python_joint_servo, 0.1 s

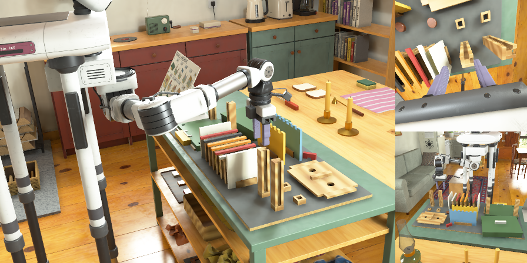R joints 80 100 -80 108 -78 96 21, 664 -201 214, 1 1 -100, 13 -99 -1, 52. Torso joints 644. Base. Camera 236 -1453 807, 16 91 -39, 98 -21 -7
arm.servo_j([1.403, 1.737, -1.398, 1.879, -1.357, 1.674, 0.369])
arm.gripper.move(0.052)
torso.move(0.644)
base.move(0.000, 0.000, 0.000)

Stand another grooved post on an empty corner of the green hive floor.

arm.servo_j([1.417, 1.734, -1.405, 1.860, -1.369, 1.673, 0.335])
